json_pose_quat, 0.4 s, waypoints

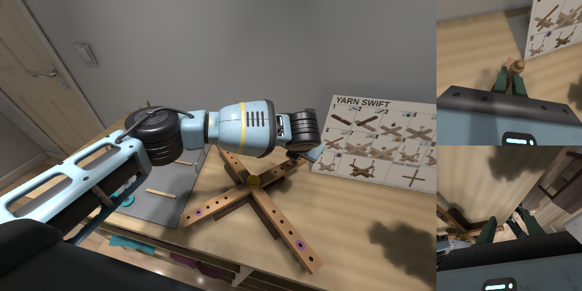R 393 -393 231, -16 18 -97, -73 -68 0, 56. L 605 -166 129, 54 -33 -78, -52 -85 0, 12. Base. Head 14 43. Camera 197 20 490, 71 17 -68, 24 -97 0
{"right": {"position": [0.393, -0.393, 0.231], "rotation": [0.049, -0.910, 0.398, 0.110], "gripper": 0.056}, "left": {"position": [0.605, -0.166, 0.129], "rotation": [0.092, 0.908, -0.254, 0.322], "gripper": 0.012}, "base": [0.000, 0.000, 0.000], "head": [0.240, 0.748]}

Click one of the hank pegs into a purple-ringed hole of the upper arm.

{"left": {"position": [0.605, -0.166, 0.124], "rotation": [0.089, 0.910, -0.248, 0.318], "gripper": 0.040}, "head": [0.237, 0.746]}
